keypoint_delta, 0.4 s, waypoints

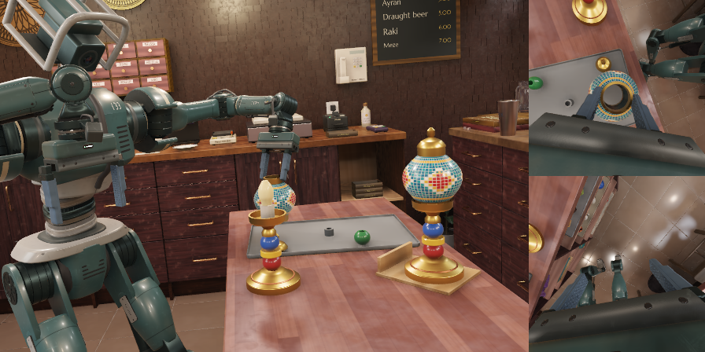R -316 181 808, 0 100 0, -64 0 -77, 110. L 4 247 1319, -23 90 -38, -87 -2 49, 53. Base. Camera 430, -2 18 98, 100 8 0

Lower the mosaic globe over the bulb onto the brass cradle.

R500500500 L481392394526502472524500507 B500500500
